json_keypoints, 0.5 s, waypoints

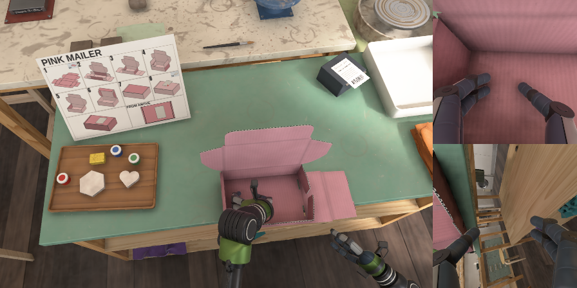R 434 -210 786, 75 56 -36, -22 -30 -93, 80, tips 0 -49 145, 12 48 146, -12 48 147. L 579 58 883, 55 5 -83, -6 -99 -10, 43, tips 0 29 146, 12 -30 146, -12 -30 147. Base. Camera 318 165 1828, 44 -3 -90, -12 -99 -3
{"right": {"points": [344.6, -277.3, 829.1, 445.2, -195.1, 832.9, 423.3, -224.7, 740.1], "thumb": [0.0, -48.9, 145.4], "index": [11.5, 47.5, 146.1], "middle": [-11.5, 48.4, 146.5]}, "left": {"points": [512.8, 51.9, 982.7, 577.2, 26.7, 879.7, 580.6, 89.0, 885.7], "thumb": [0.0, 29.5, 145.5], "index": [11.5, -30.4, 146.4], "middle": [-11.5, -30.4, 146.6]}, "base": [0.0, 0.0, 0.000]}

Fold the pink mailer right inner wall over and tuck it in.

{"right": {"points": [381.4, -274.7, 830.2, 481.0, -191.3, 833.4, 459.6, -221.9, 740.8], "thumb": [0.0, -48.7, 145.2], "index": [11.5, 47.9, 146.0], "middle": [-11.5, 48.1, 145.8]}, "left": {"points": [514.2, 52.6, 967.2, 576.1, 23.4, 862.1, 580.1, 95.6, 869.6], "thumb": [0.0, 39.8, 146.8], "index": [11.5, -30.1, 146.3], "middle": [-11.5, -30.1, 147.8]}, "base": [0.0, -0.1, 0.000]}
